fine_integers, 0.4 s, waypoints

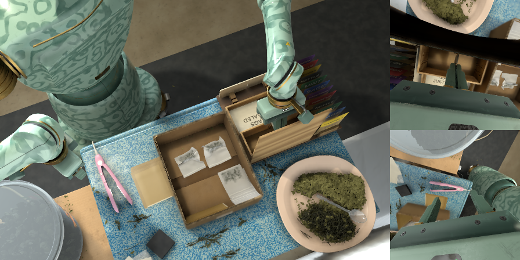R 391 -253 214, -5 0 -100, -100 -8 5, 72. L 680 197 115, 26 -11 -96, -40 -92 0, 2. Base. Camera 795 -220 1147, -25 23 -94, 72 69 -2
39108,-25259,21370,22783,-21114,-632,7245,67963,19725,11470,29875,-6271,4266,216,0,0,0

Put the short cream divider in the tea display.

39381,-25171,21362,22762,-21089,-664,7245,68481,19765,11657,29897,-6296,4420,0,11,-16,1
